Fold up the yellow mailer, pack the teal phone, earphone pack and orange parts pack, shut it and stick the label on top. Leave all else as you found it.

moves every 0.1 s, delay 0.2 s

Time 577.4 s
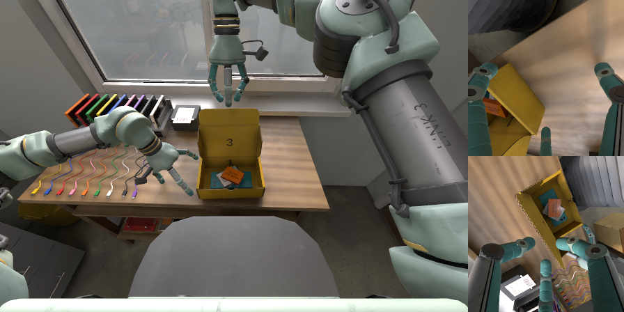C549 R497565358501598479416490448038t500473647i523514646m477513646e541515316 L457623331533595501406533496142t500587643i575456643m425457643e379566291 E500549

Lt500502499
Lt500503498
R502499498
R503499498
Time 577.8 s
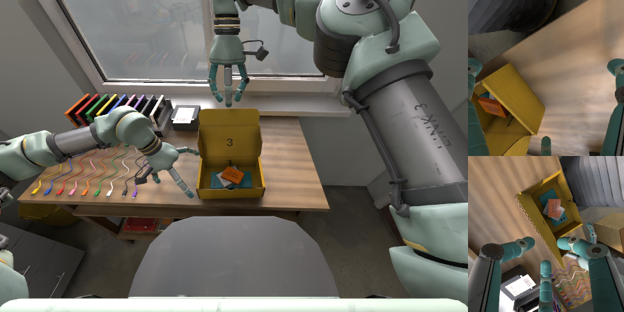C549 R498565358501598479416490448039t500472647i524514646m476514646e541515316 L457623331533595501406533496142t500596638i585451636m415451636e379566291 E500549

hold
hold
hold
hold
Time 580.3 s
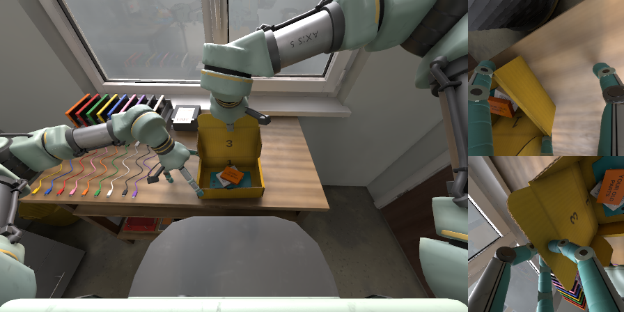C549 R498575351498576565415533459008t500486647i512505647m492502647e566507313 L464623332530595501405530496142t500582647i575458645m424458645e385566298 E500549

R502524477517500501500 Lm511498503
R503525481512501501500m507499497e458505501 Li488500503m512499503
R503521486505501500500t500503499i497500499m503500499e470506501 Lm513498503
R503515490499501499500t500499500i500501500m500501500 Li487500504m513499504
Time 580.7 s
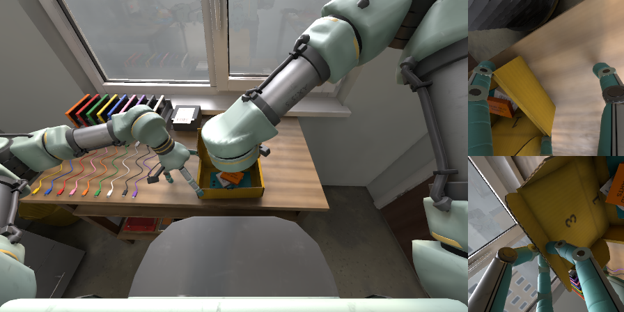C549 R498580343496555583415541468002t500489646i509503646m493500645e555504312 L464623332530595501405530496142t500582646i575457645m425458645e385566298 E500549

R503514490492501499500t500498500i500501499m499502500 Li487500504m513499504
R503517488486501499500t500500499i497499498m500501500 Li486501504m514499504
R503520487483501499500t500499500i497499498m499502500 Li486501505
R503522489481501499500t500498501i496498497m498502501 Li485501505m515499505
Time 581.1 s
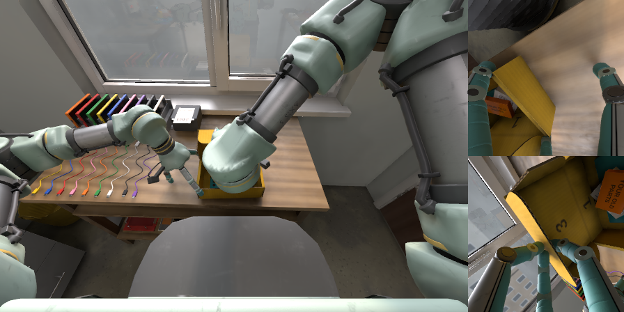C549 R499585339496556583415541468008t500488646i515506648m492500645e549505312 L464623332530595501405530496142t500582647i574458645m426458645e386566298 E500549

R504524493481501499500t500488501i500502495m487510501 Li485501505m516500505
R504524497481501499500t500478501i503504493m477518501 Li484501505m517500505
R504515499481501499500t500467501i508508492m466525500
R503497497481501500500t500467499i515510499m477516500e526505502 Li483502505m518501505
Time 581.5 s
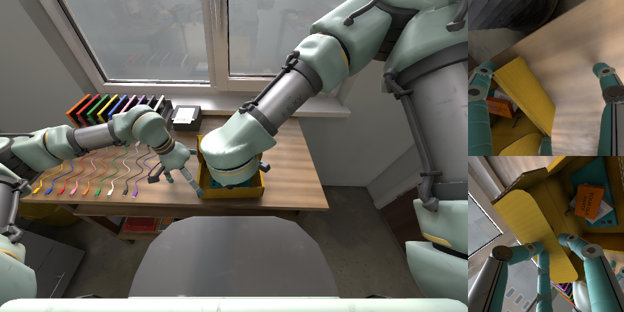C549 R499590335497570571415536461020t500483645i522511649m488504645e553508315 L464623333530596501405530496142t500582647i573458645m425458645e386566299 E500549

R503479495477501499500t500474498i511507501m484511500 Lm519501506
R502466495472500499500t500488499i504502502m494504501 Li482503506
R501454503467500499500t500503501m501500501 Li481503506m519501506
R500447514464500499500t500513502m503498501 Li481503506m520502506
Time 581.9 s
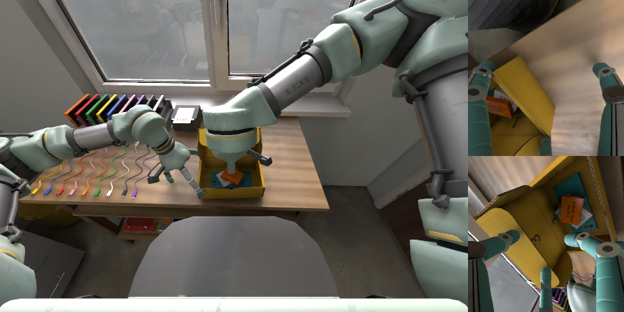C549 R499590333499585553415527454076t500446644i535520645m462522645e561511315 L464623332530595501405530496142t500582647i574458645m426458645e385566298 E500549

R499454528467500500500t500513502 Li480503506m521502506
R498472541475500500500t500503501i497498500m503498501 Lm522502506
R498490549483499500500t500507499i488493497m513492498 Li479504506m522503506
R499500554487500500500t500504500i496498500m504497500 Lm523503506
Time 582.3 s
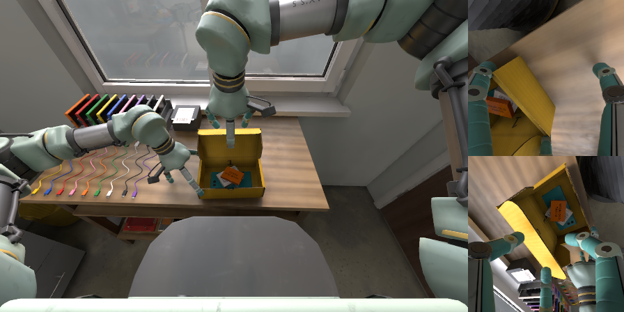C549 R499574338500599516415508448068t500457646i535520646m464521646e568508313 L464623332530596501405530496142t500582647i574458645m426458645e385566298 E500549

R500501544491500500500t500502500i504502500m498501500 Li478504507m523503506
R501500526i508504502 Li477504507
Lm524503506
Li476505507
